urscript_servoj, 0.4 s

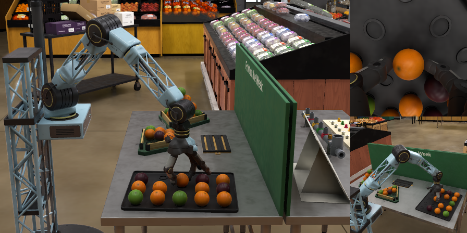R joints 50 43 13 92 -12 46 -65, 607 -479 44, 0 0 -100, 84 54 0, 51, tips 0 -39 176, 30 118 163, 0 36 178, -30 115 166. Torso joints 487. Base. Camera 487 -2325 845, 5 96 -28, 100 -5 -1
servoj([0.8695, 0.7553, 0.2193, 1.6083, -0.2137, 0.8012, -1.1349])
rq_move(169)
set_thumb([0.000, -0.039, 0.176])
set_index([0.030, 0.118, 0.163])
set_middle([0.000, 0.036, 0.178])
set_ring([-0.030, 0.115, 0.166])
set_torso([0.487])
set_base([0.000, 0.000, 0.0000])

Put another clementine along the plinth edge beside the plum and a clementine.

servoj([0.8662, 0.7013, 0.2271, 1.6309, -0.2028, 0.8321, -1.1297])
rq_move(194)
set_thumb([0.000, -0.033, 0.175])
set_index([0.030, 0.105, 0.171])
set_middle([0.000, 0.026, 0.177])
set_ring([-0.030, 0.105, 0.172])
set_base([0.000, 0.000, -0.0002])
